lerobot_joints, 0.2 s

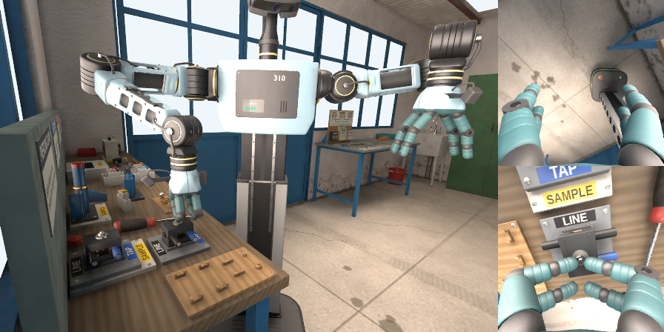R joints 94 52 -119 121 78 -66 -138, 379 -186 59, 0 0 -100, -88 -48 0, 7, tips 19 -11 109, 19 12 109, -19 11 109, -19 -12 109. L joints 2 98 7 123 102 -94 124, 365 361 253, 0 0 -100, 0 -100 0, 112, tips 19 66 131, 19 -66 131, -19 -66 131, -19 66 131. Torso joints 778. Base. Camera 922 -12 327, -97 -4 -22, -5 100 3
{"right_j1.pos": 94.1, "right_j2.pos": 52.4, "right_j3.pos": -119.2, "right_j4.pos": 120.8, "right_j5.pos": 78.2, "right_j6.pos": -66.4, "right_j7.pos": -138.1, "right_grip.pos": 6, "right_thumb_x.pos": 18.6, "right_thumb_y.pos": -11.2, "right_thumb_z.pos": 109.1, "right_index_x.pos": 18.6, "right_index_y.pos": 11.7, "right_index_z.pos": 109.1, "right_middle_x.pos": -18.6, "right_middle_y.pos": 11.2, "right_middle_z.pos": 108.8, "right_ring_x.pos": -18.6, "right_ring_y.pos": -11.5, "right_ring_z.pos": 109.1, "left_j1.pos": 2.5, "left_j2.pos": 97.7, "left_j3.pos": 7.3, "left_j4.pos": 123.4, "left_j5.pos": 101.9, "left_j6.pos": -93.9, "left_j7.pos": 124.2, "left_grip.pos": 100, "left_thumb_x.pos": 18.6, "left_thumb_y.pos": 66.1, "left_thumb_z.pos": 131.1, "left_index_x.pos": 18.6, "left_index_y.pos": -66.1, "left_index_z.pos": 131.0, "left_middle_x.pos": -18.6, "left_middle_y.pos": -66.1, "left_middle_z.pos": 131.0, "left_ring_x.pos": -18.6, "left_ring_y.pos": 66.1, "left_ring_z.pos": 131.0, "t1.pos": 778.1, "forward.pos": 0.0, "left.pos": 0.0, "turn_left.pos": 0.0}

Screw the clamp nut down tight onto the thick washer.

{"right_j1.pos": 93.7, "right_j2.pos": 52.1, "right_j3.pos": -118.5, "right_j4.pos": 120.3, "right_j5.pos": 78.5, "right_j6.pos": -66.8, "right_j7.pos": -132.9, "right_grip.pos": 0, "right_thumb_x.pos": 18.6, "right_thumb_y.pos": -6.2, "right_thumb_z.pos": 109.1, "right_index_x.pos": 18.6, "right_index_y.pos": 6.7, "right_index_z.pos": 109.1, "right_middle_x.pos": -18.6, "right_middle_y.pos": 6.2, "right_middle_z.pos": 108.8, "right_ring_x.pos": -18.6, "right_ring_y.pos": -6.6, "right_ring_z.pos": 109.1, "left_j1.pos": 2.5, "left_j2.pos": 97.7, "left_j3.pos": 7.3, "left_j4.pos": 123.4, "left_j5.pos": 101.9, "left_j6.pos": -93.8, "left_j7.pos": 124.2, "left_grip.pos": 100, "left_thumb_x.pos": 18.6, "left_thumb_y.pos": 66.1, "left_thumb_z.pos": 131.1, "left_index_x.pos": 18.6, "left_index_y.pos": -66.1, "left_index_z.pos": 131.0, "left_middle_x.pos": -18.6, "left_middle_y.pos": -66.1, "left_middle_z.pos": 131.0, "left_ring_x.pos": -18.6, "left_ring_y.pos": 66.1, "left_ring_z.pos": 131.0, "t1.pos": 778.1, "forward.pos": 0.0, "left.pos": 0.1, "turn_left.pos": 0.0}
